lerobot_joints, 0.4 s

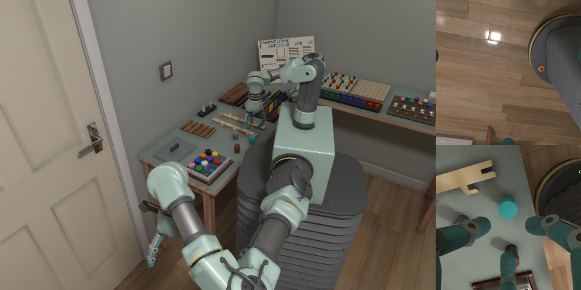R joints 55 105 -63 135 -118 94 71, 240 -457 118, 0 0 -100, -39 92 0, 41, tips 0 -29 146, 25 14 147, -25 14 147. L joints 133 82 -105 126 -121 138 -75, 306 402 266, 0 0 -100, 35 -94 0, 142, tips 0 82 147, 71 -41 147, -71 -41 147. Torso joints 334. Base. Camera 70 852 966, 21 -77 -60, -97 -25 -2
{"right_j1.pos": 55.3, "right_j2.pos": 105.0, "right_j3.pos": -63.5, "right_j4.pos": 135.3, "right_j5.pos": -117.6, "right_j6.pos": 94.4, "right_j7.pos": 71.2, "right_grip.pos": 29, "right_thumb_x.pos": 0.0, "right_thumb_y.pos": -29.0, "right_thumb_z.pos": 146.4, "right_index_x.pos": 24.8, "right_index_y.pos": 13.9, "right_index_z.pos": 146.7, "right_middle_x.pos": -24.9, "right_middle_y.pos": 14.1, "right_middle_z.pos": 146.8, "left_j1.pos": 132.6, "left_j2.pos": 81.8, "left_j3.pos": -105.4, "left_j4.pos": 125.9, "left_j5.pos": -121.0, "left_j6.pos": 137.8, "left_j7.pos": -75.4, "left_grip.pos": 100, "left_thumb_x.pos": 0.0, "left_thumb_y.pos": 82.0, "left_thumb_z.pos": 146.6, "left_index_x.pos": 71.1, "left_index_y.pos": -41.0, "left_index_z.pos": 146.5, "left_middle_x.pos": -71.1, "left_middle_y.pos": -41.1, "left_middle_z.pos": 146.5, "t1.pos": 333.9, "forward.pos": 0.0, "left.pos": 0.0, "turn_left.pos": 0.0}

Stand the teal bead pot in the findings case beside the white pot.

{"right_j1.pos": 51.8, "right_j2.pos": 102.5, "right_j3.pos": -72.4, "right_j4.pos": 134.3, "right_j5.pos": -122.7, "right_j6.pos": 83.4, "right_j7.pos": 77.8, "right_grip.pos": 29, "right_thumb_x.pos": 0.0, "right_thumb_y.pos": -29.1, "right_thumb_z.pos": 146.3, "right_index_x.pos": 24.7, "right_index_y.pos": 14.0, "right_index_z.pos": 146.8, "right_middle_x.pos": -24.8, "right_middle_y.pos": 14.1, "right_middle_z.pos": 146.8, "left_j1.pos": 132.6, "left_j2.pos": 81.8, "left_j3.pos": -105.4, "left_j4.pos": 126.0, "left_j5.pos": -121.1, "left_j6.pos": 137.8, "left_j7.pos": -75.4, "left_grip.pos": 100, "left_thumb_x.pos": 0.0, "left_thumb_y.pos": 82.0, "left_thumb_z.pos": 146.6, "left_index_x.pos": 71.1, "left_index_y.pos": -41.1, "left_index_z.pos": 146.5, "left_middle_x.pos": -71.1, "left_middle_y.pos": -41.1, "left_middle_z.pos": 146.5, "t1.pos": 333.9, "forward.pos": -0.1, "left.pos": 0.0, "turn_left.pos": 0.0}
